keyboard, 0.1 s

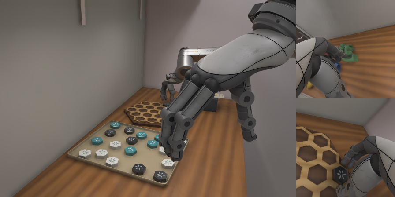R 123 459 1194, 0 100 0, -43 0 90, 49, tips 13 18 134, 26 83 135, 7 84 135, -11 44 71. L 92 163 293, 0 100 0, 95 0 32, 104, tips 9 10 133, 25 -112 135, 6 -113 135, -11 -113 131. Base. Camera 514, 2 36 93, 100 -4 0

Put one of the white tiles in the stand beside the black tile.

R> d3 r1 s16 q4
